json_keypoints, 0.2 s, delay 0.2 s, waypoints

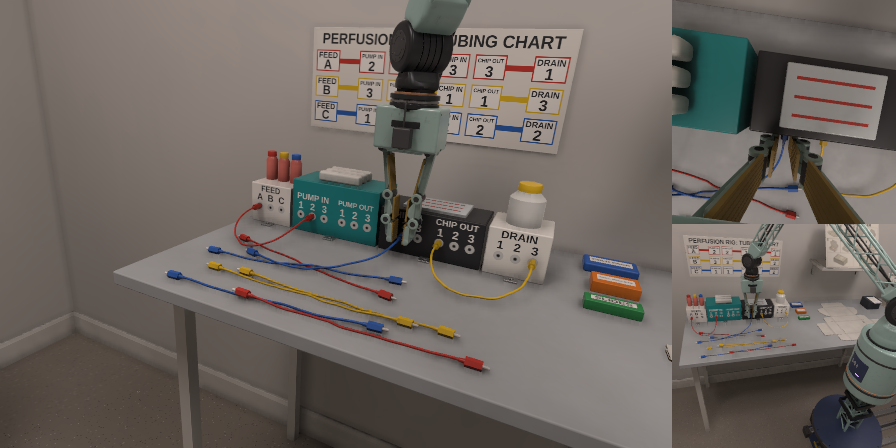R 606 -541 58, 0 0 -100, -100 -1 0, 19. Base. Camera 358 259 343, 42 -85 -32, -89 -46 6
{"arm": {"points": [605.9, -541.6, 178.5, 625.9, -541.0, 58.5, 586.5, -541.5, 58.4]}, "base": [0.0, 0.0, 0.000]}

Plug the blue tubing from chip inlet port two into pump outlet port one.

{"arm": {"points": [609.9, -530.9, 194.5, 629.8, -530.3, 74.5, 590.4, -530.8, 74.4]}}
